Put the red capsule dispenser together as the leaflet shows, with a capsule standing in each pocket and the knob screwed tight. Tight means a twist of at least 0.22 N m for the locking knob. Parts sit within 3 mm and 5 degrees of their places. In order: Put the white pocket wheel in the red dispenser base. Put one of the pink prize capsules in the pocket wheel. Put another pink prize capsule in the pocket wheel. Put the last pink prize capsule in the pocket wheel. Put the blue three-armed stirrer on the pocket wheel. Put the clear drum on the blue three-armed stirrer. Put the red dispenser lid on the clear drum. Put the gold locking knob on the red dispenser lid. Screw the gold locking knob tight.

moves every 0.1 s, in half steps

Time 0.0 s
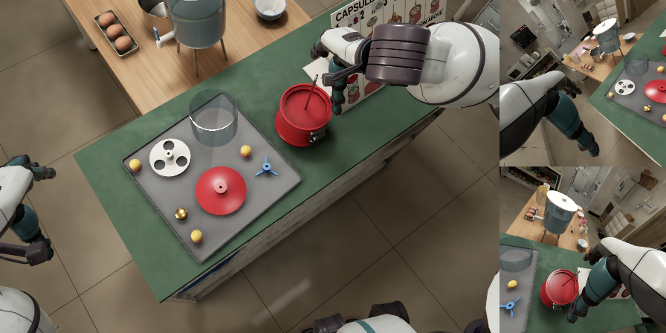C569 R550667365500600500479500598119t521486652i530630654m506630655e655666357 L418659287500600500522500402119t521514652i530370654m506370654e442690193

hold
Ri499500500m500498500
Ri497500500m500476498
Ri494500500m501446482
Ri493500499m502434454
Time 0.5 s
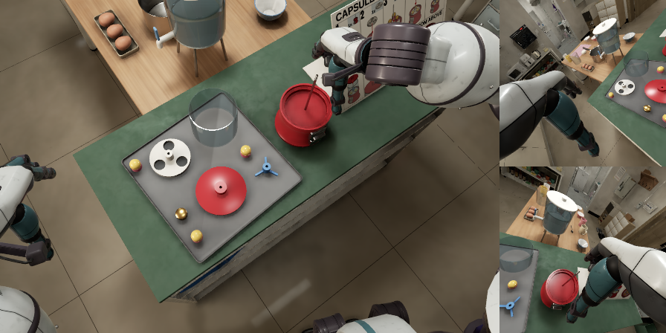C569 R550667365500600500479500598101t521486652i525629653m506587644e655666357 L418659287500600500522500402119t521514652i530370654m506370654e442690193

Rm502453449
Rm502480464
hold
Rm500498492
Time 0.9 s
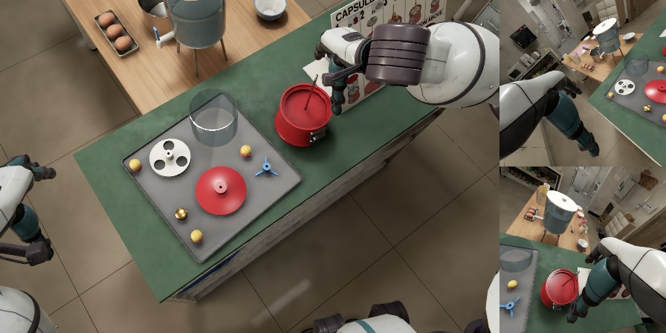C569 R550667365500600500479500598083t521486652i522626654m508554598e655666357 L418659287500600500522500402119t521514652i530370654m506370654e442690193

Ri499499500m500500494
R489502502t500503501i499496500e496488499
R470504506t500507501i500494500e489466498
R446510510t500510501i500494499e482442495
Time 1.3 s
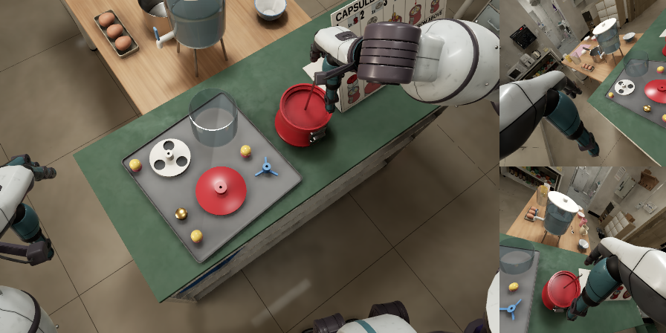C569 R545668366500600500479500598074t522492653i521618656m508554593e654663357 L419659287500600500522500402119t521514652i530370654m506370654e442690193

R426518511t500511501i500493499e472426491
R411526511t500510500i500492499e463420487
R404530511499502504500t500510500i500491500e450422481
R402532507501506510500t500511500i500490500e440450482
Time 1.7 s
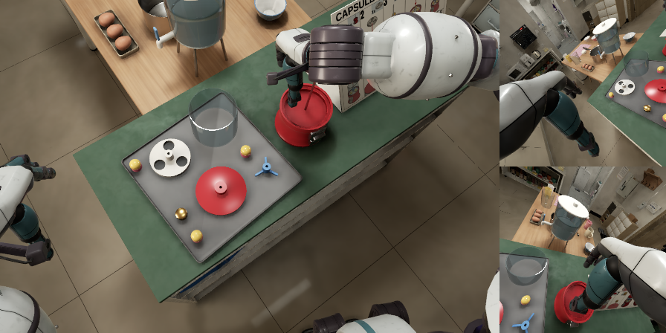C569 R526673369499600499481500598055t522505653i521607655m508554593e645646354 L418659287500600500522500402119t521514652i530370654m506370654e442690193

R404534504498510518500t500511500i500490500e440500489
R403536498496512524500t500510500i500489500e438528493
R405538492499514528500t500510500i501489500e439538491
R406540483499516531500t500510500i500495500e441546492
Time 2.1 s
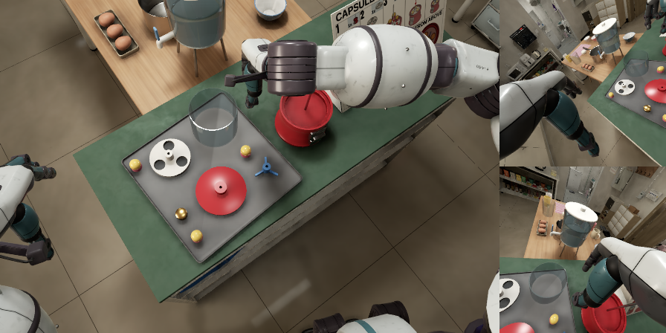C569 R505681368483599498490500600036t522518654i522593655m508554593e631648352 L418659287500600499522500402119t521513652i530370654m506370654e442690193

R407540477499518531500t500509500i500496500e443538489
R408540473499518531500t500502499i500495499e451506484
R409538467502518533500t501510498i502485498m500500497e454474479
R415544461502520533500t500501500i500499500m500500501e449496479 Le501502498
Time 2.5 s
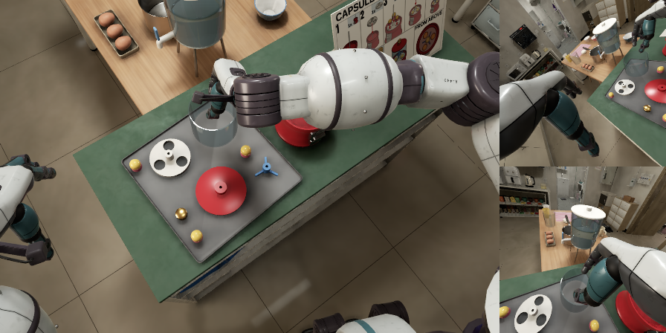C569 R484689362462592502504500600022t522527652i523584654m508554591e619650348 L418659287500600500522500402119t521513652i530370654m506370654e442690193

R417544455501518532500t500503500i500499500m500500501e439528479
R419552452503516528500t499498501i499507501e436544477
R422556451504516527500e434550473
R426560452503514524500e438558471
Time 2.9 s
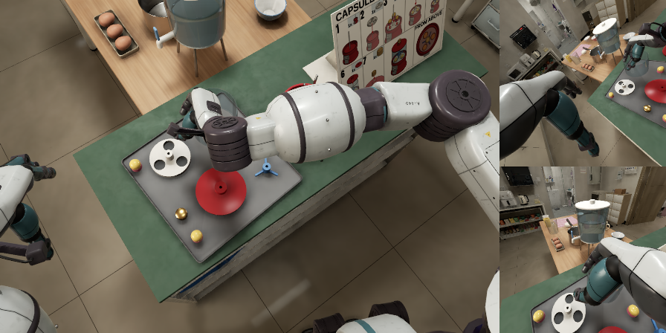C569 R466700353445583509516500599026t521526653i522590655m508554593e606658343 L418659287500600500522500402119t521513652i530370654m506370654e442690193

R435570453503510517500e437570468
R450576463502506511500e451566473
R468584476e470554480
R485574490e486554488
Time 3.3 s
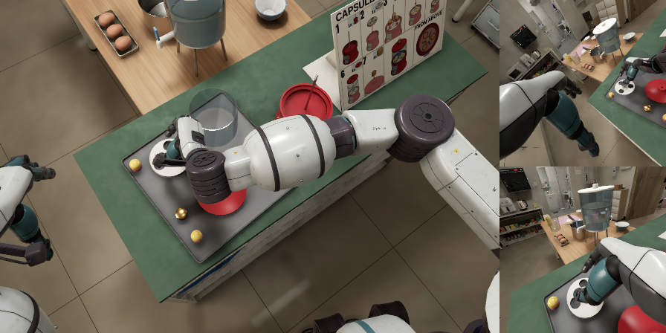C569 R456717346440579512520500598026t521526653i522590655m508554593e595671337 L418659287500600500522500402119t521514652i530370654m506370654e442690193

R496556495502500501500e497564493
R500536500e502552497
hold
hold
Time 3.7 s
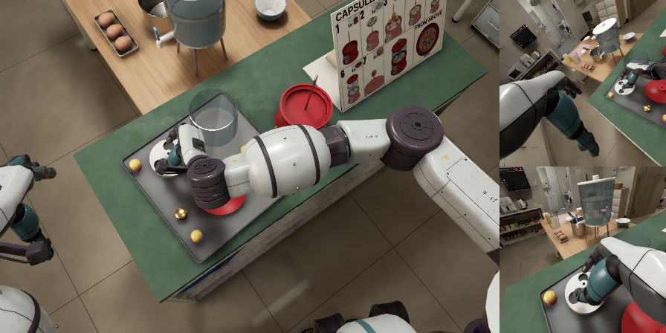C569 R456723346440579512520500598026t521526653i522590655m508554593e595681336 L418659287500600500522500402119t521514652i530370654m506370654e442690193

hold
R503502499t500502500
R503514499t500505500i500497500
R503524499t500509500i501493500
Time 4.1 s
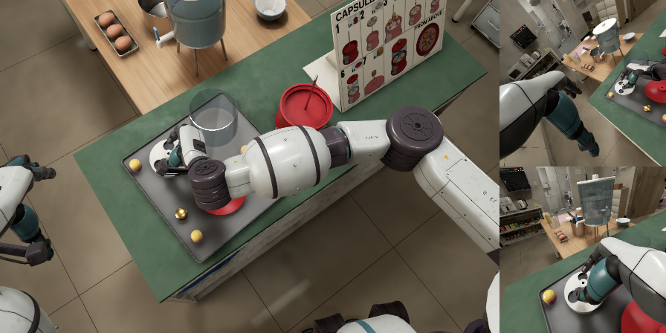C569 R456725346440579513520500598022t521529653i522589655m508554593e595681336 L418659287500600500522500402119t521514652i530370654m506370654e442690193

R503528499t500510500i501490500
R502526501t500511500i501489500
R500518500t500501500i500499500
R500510500t500504499i500496499m500500498
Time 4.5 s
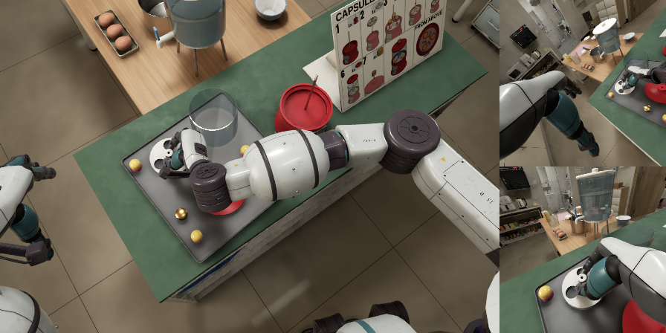C569 R456730346440579513520500598009t521538653i523580655m508554593e595685336 L418659287500600500522500402119t521514652i530370654m506370654e442690193

Rt501509497i502491497m500499496
R500502500t501512497i502488497
Rm500500496
Rm500500496
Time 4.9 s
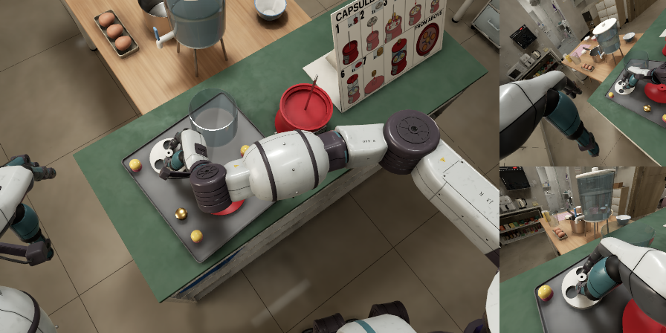C569 R456730346440579513520500598005t522541653i524577654m509554588e595685336 L418659287500600500522500402119t521514652i530370654m506370654e442690193

Rm500500496
Rm500500496
R500498500m500500496
R500482500e499484502
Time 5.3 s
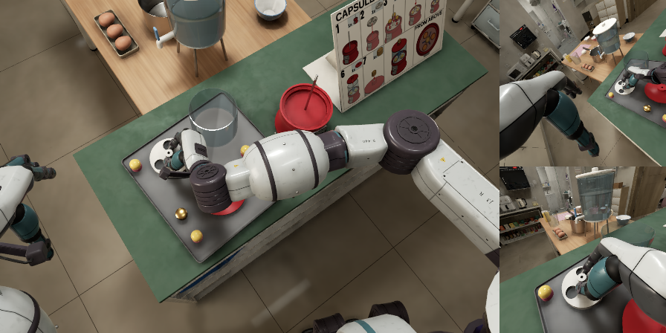C569 R456730346440579512520500598005t521541653i524577654m509554582e595685336 L418659287500600500522500402119t521514652i530370654m506370654e442690193

R500464500m500500497e498474503
R500440500500496500500e504466508
R503422502498492499500m500501498e511458512
R513406506500484500500e528450523
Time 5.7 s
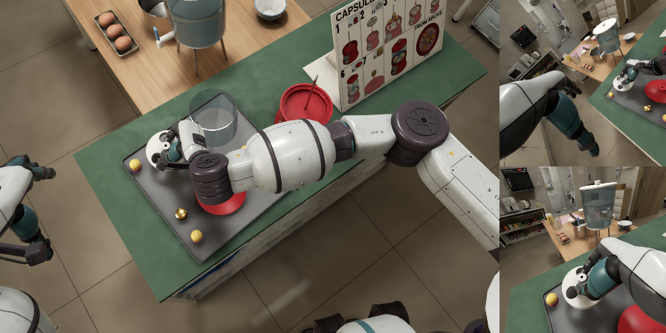C569 R457715346439579510516500599005t521541653i524577654m509554580e596678337 L418659287500600500522500402119t521514652i530370654m506370654e442690193

R527404510500478500500m500502499e552452534
R548410517500472500500e576436545
R567420522500468500500e599426550
R576428526497466501500e611452549
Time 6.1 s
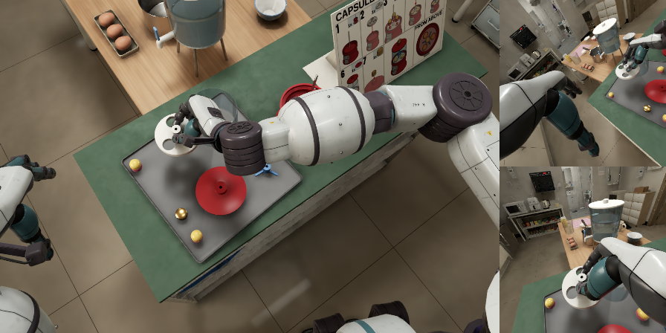C569 R468697349439579498495499600006t521541653i524577654m509556579e612664346 L418659287500600500522500402119t521514652i530370654m506370654e442690193

R581432527497466501500e615490544
R586440530498464499500e616500538
R586444533500462500500e616494531
R588446534499464502500e616488524
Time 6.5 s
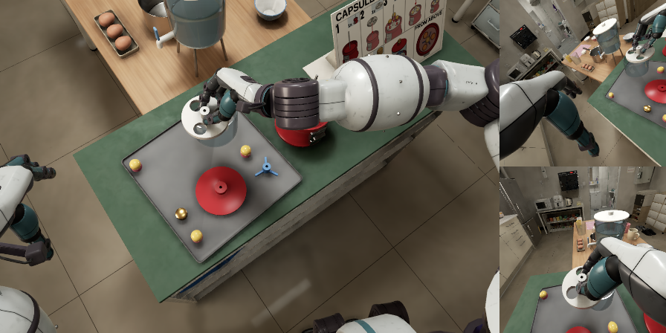C569 R486684354441579482469499595006t521541653i524577654m509556579e636662354 L418659287500600500522500402119t521514652i530370654m506370654e442690193

R589448532497464501500t503510498
R591452533497466501500
R592456534497468501500
R594460535497470501500e592502503
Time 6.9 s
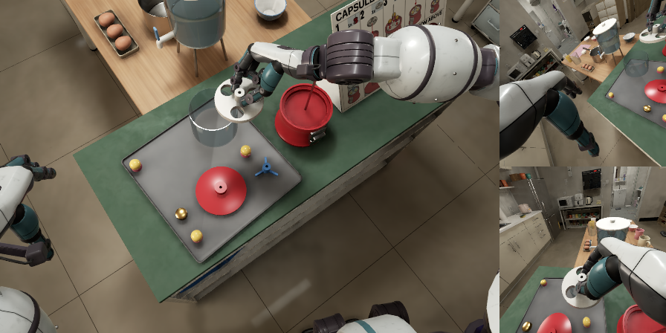C569 R506673361447579468448499585006t522541653i524577654m509556579e658661357 L418659287500600500522500402119t521514652i530370654m506370654e442690193

R594462535498472499500e587504499
R594466535500480500500e582506496
R596470537497488501500e584508493
R597474538497494501500e580508491
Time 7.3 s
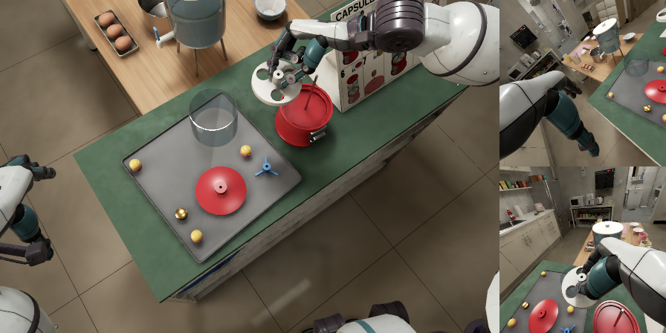C569 R527666368451579462438499578006t522541653i524577654m509556579e677662356 L418659287500600500522500402119t521514652i530370654m506370654e442690193

R598480536e580508488
R591488533e572506485
R578494530
R555508522
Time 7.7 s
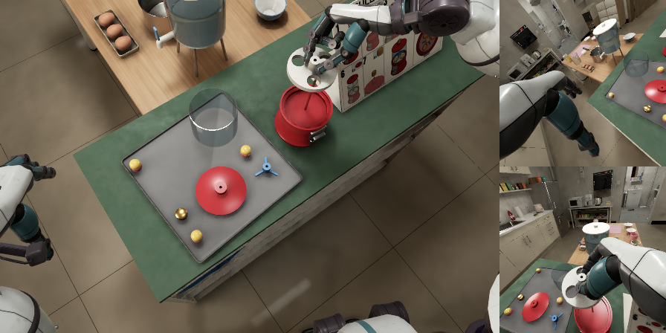C569 R545663374451579462437499578006t522541653i524577654m509556579e693663353 L419659287500600500522500402119t521514652i530370654m506370654e442689193

R530522513
R511514505
R502504501
hold
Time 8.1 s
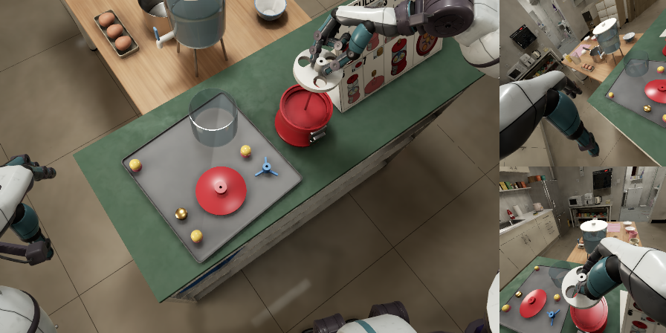C569 R548666375452579461437500578006t522541653i524577654m509556579e696666352 L418659287500600500522500402119t521514652i530370654m506370654e442690193

hold
R503506499499500497500
R503514499
R500514500
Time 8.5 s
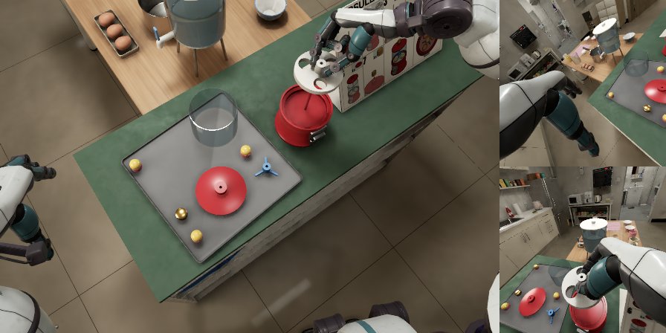C569 R548668375453579461437501578006t522541653i524577654m509556579e696666352 L418659287500600500522500402119t521514652i530370654m506370654e442690193

R500510500
R500510500
R500512500
R500518500
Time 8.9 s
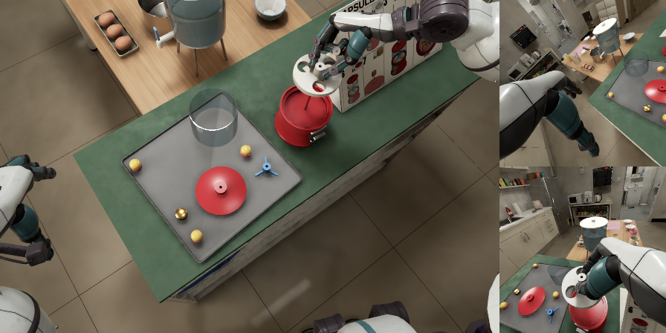C569 R548671375453579461437501578006t522541653i524577654m509556579e696668352 L418659287500600500522500402119t521514652i530370654m506370654e442690193

R502524501
R502538501e508514498
R500554500e508520498
R500572500e509534497
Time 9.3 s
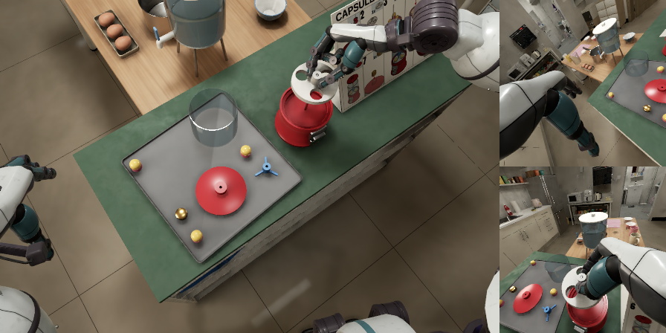C569 R548680375453579461437501578006t522541653i524577654m509556579e698671352 L418659287500600500522500402119t521514652i530370654m506370654e442690193

R500580500e511538495
R500584500
R501582498
R501572498
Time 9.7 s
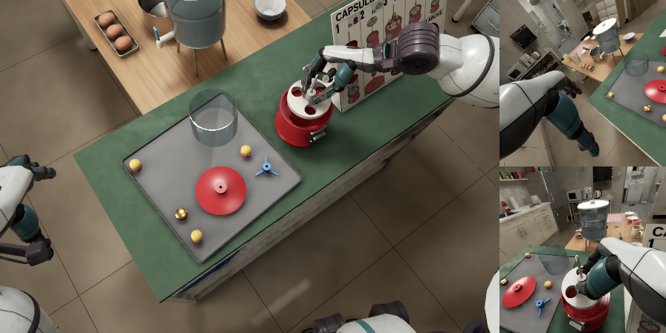C569 R548698375453579461437501578006t522541653i524577654m509556579e700680350 L418659287500600500522500402119t521514652i530370654m506370654e442690193

R500560500500502500500
R500546500
R500532500e502510497
R500522500
